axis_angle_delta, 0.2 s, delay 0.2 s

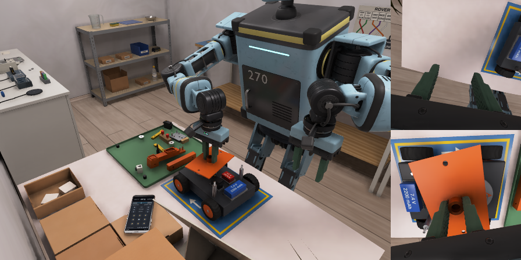R 430 35 960, 0 0 -100, 20 -98 0, 23. L 364 336 1052, 0 1 -100, 2 -100 -1, 55. Base. Camera 945 579 1517, -55 -66 -51, -76 65 -2

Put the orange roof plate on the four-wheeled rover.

right position: -1.7 6.7 0.5; rotation: 0.03 -0.02 -1.00 11.3; gripper: 0.0
left position: 0.0 0.0 0.0
base: 0.0 0.0 0.0
